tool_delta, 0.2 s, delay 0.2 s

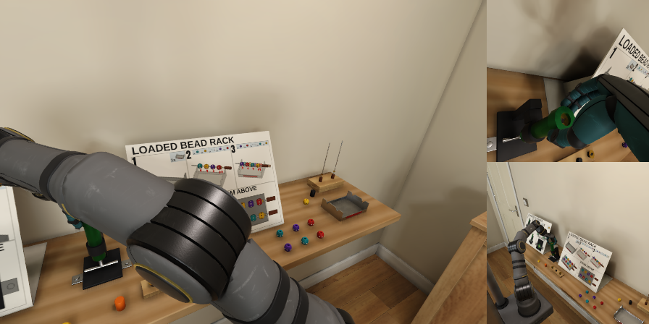R -299 351 406, -1 100 0, 30 0 95, 34, tips 12 15 105, 18 61 105, 3 61 105. Base. Camera 516, 3 44 90, 100 -7 0

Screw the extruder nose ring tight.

R499498501500498385505t499497500i500501500m500504500 B500500500
